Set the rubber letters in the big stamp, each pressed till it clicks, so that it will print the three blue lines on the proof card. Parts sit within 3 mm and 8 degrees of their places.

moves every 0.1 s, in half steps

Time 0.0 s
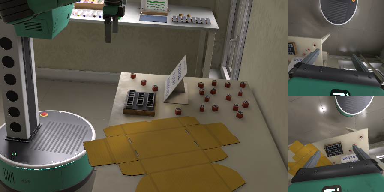C528 R474622603500600501515499599110e401582547 L481619700500600500515500599110e493575791

R499498503 L499498503
B502497496
B508488485
B516475471
B523464458
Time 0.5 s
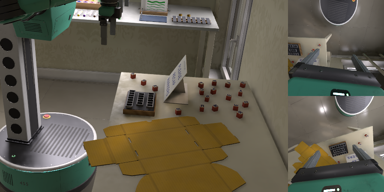C528 R471622590500600500521500598110e396581540 L484618687500600499521500598110e500575780

B527456449
B530451443
B530451442
R494494505 L494496505 B529452443
L496498504 B526458451
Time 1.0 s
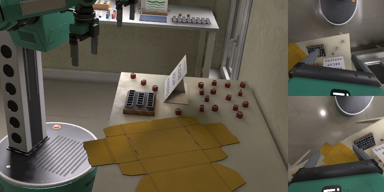C528 R453623541500600501542499591110e370582510 L487619633500600500541500591110e522575723

B521467461
B514478473
B506490487
hold
hold
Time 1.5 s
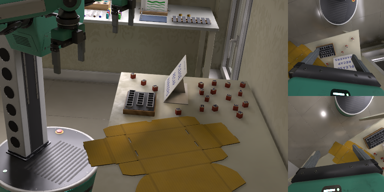C528 R446622528500600500548499588110e358581500 L485618618500600500547500588110e528575699

hold
hold
hold
hold
hold
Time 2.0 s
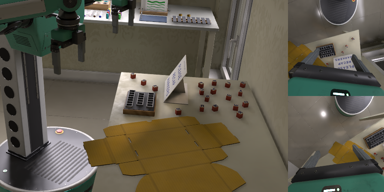C528 R446622528500600501548499588110e358582500 L485619617500600500548500588110e528575699

hold
hold
L515512504500500500460
L535528509500500500460
L558548512500500500460
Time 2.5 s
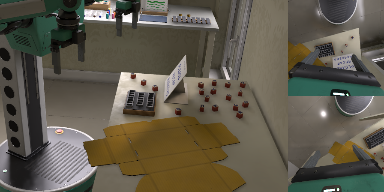C528 R446622528500600501548499588110e358582500 L491623618500600500547500588110e529578701

L575564517
L587580519498500499460
L588588517498500499460
L582592517498500499462e506554536
L575596517e504552532
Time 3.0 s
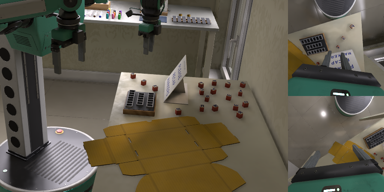C528 R446622528500600501548499588110e358582500 L514647623500600500548500588031e532593713

L561590512e502544520
L542580509
L523560507
L510542503
L502522501
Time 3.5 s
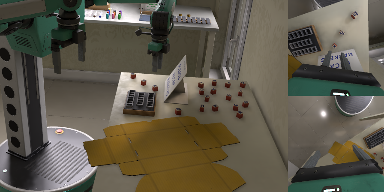C528 R446622528500600501548499588110e358582500 L523665624500600500548500588031e532603716

L499506502500500500500
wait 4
L497496503
hold
hold
hold
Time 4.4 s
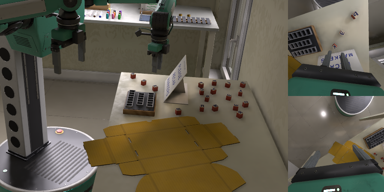C528 R446622528500600501548499588110e358582500 L522665624500600500548500588031e532603716

L491488511500506500500
L478480523500512500500
L456496539500518500500
L443522551500524500500
L451548545499520502500
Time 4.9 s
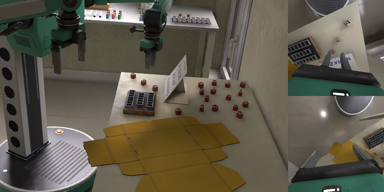C528 R446622528500600501548499588110e358582500 L514666632500600500559500581031e531604723

L467562530500514503500
L483558517502508501500e499524502
L494542508
L497520503
hold
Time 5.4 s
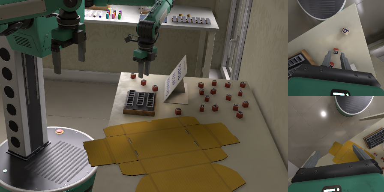C528 R446622528500600501548499588110e358582500 L509678636499600501565500576031e531610725

L499498502
hold
L499502502
L499514502500498500500
L500528500500496500500
L500532500
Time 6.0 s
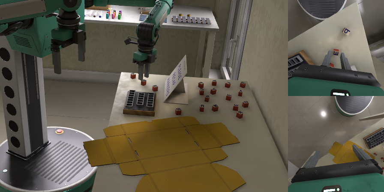C528 R446622528500600501548499588110e358582500 L509682636499600501563500577031e531612725

L499526502
L499512502
hold
L499500502
L499500502500500500469
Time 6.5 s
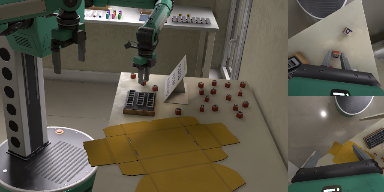C528 R446622528500600501548499588110e358582500 L509686636499600501563500578031e531614724

hold
hold
hold
hold
hold
L500472503
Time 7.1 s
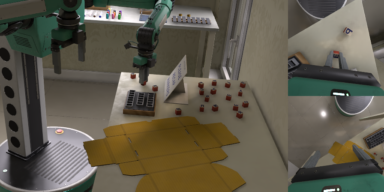C528 R446622528500600501548499588110e358582500 L509686636499600501563500578019e531614724

L500446500500502500500
L500436487502518501500e504464483
L505434470505536504500
L512442439508552509500
L517458415509564511500
